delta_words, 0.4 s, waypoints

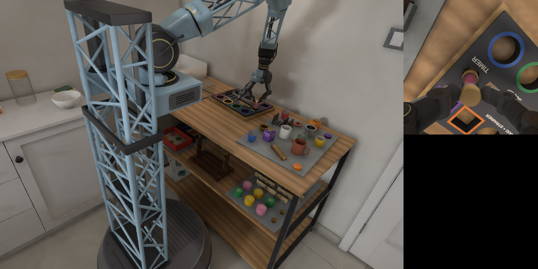R 360 612 1341, 0 100 1, -97 0 23, 23, tips 0 -24 175, 30 106 172, 0 22 177, -30 106 172. Base. Camera 1499, 3 55 83, 100 -5 0

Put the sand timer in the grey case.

R left 2 down 11 near 1 tipaway 0 close 15t500509497i500501499m500487496r500501499 B500500500
